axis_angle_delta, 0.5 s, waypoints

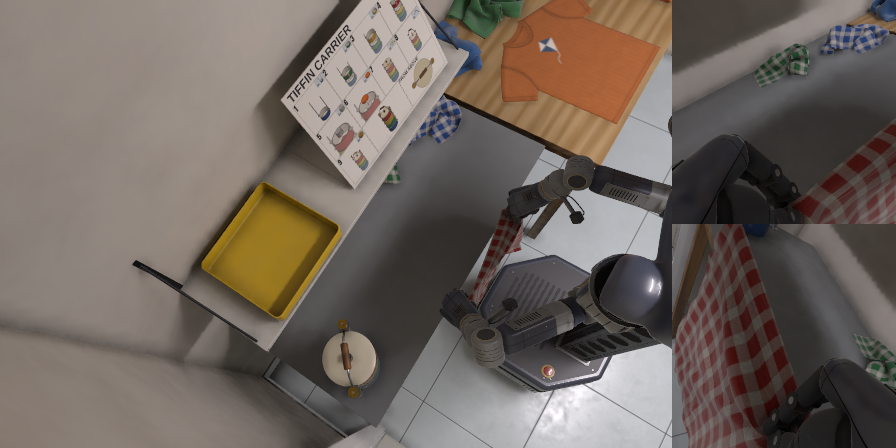R 297 -32 82, 0 -1 -100, 71 71 -1, 0, tips 15 40 125, 25 48 125, 7 53 127, -10 43 56, -22 42 51. L 304 268 125, -7 -34 -94, -98 21 0, 0, tips 15 -40 125, 25 -49 125, 8 -48 126, -10 -43 56, -22 -42 51. Base. Camera 296 580 1484, 29 -21 -93, -82 -56 -13

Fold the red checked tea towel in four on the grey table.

right position: 4.4 -0.1 -0.3; rotation: 0.13 -0.32 -0.94 0.2; gripper: 0.0; thumb: 0.3 2.5 -1.0; index: -0.5 -1.0 -0.4; middle: -0.2 -1.3 -0.6; ring: 0.0 0.0 0.0; little: 0.0 0.0 0.0
left position: 5.0 0.0 -1.4; rotation: 0.03 -0.06 1.00 0.5; thumb: 0.2 -2.5 -1.1; index: -0.5 1.1 -0.5; middle: -0.3 1.1 -0.6; ring: 0.0 0.0 0.0; little: 0.0 0.0 0.0
base: 0.0 0.0 0.0
